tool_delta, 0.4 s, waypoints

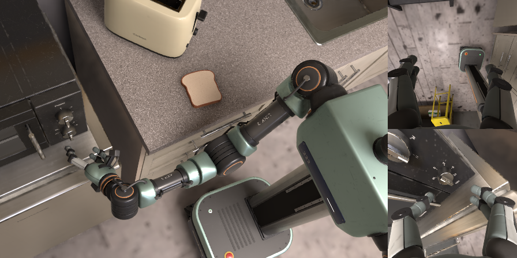R -115 1117 365, -54 49 68, 75 64 14, 70, tips 0 -45 146, 12 42 147, -12 42 147. L 394 1007 -184, 0 100 0, -38 0 92, 126, tips 0 75 145, 12 -74 147, -12 -74 147. Camera 2194, 17 91 38, 98 -19 0

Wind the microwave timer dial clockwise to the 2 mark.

R485500511523531477501t500500500i500500500m500500500 L500500500500500500500
